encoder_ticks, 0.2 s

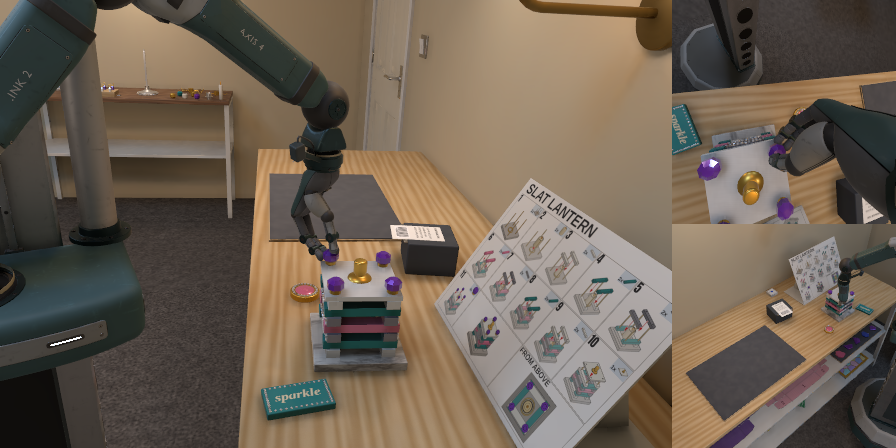R joints -94 31 95 54 -103, 64 506 159, 58 17 -80, -77 -23 -60, 15, tips 14 32 124, 22 61 126, 4 63 125. Torso joints 615. Base. Camera 766 121 545, -80 46 -39, 48 88 5
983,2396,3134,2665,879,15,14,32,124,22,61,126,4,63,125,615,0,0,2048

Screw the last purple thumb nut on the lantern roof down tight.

994,2434,3074,2687,1190,1,17,38,123,21,57,124,4,61,125,615,0,0,2048
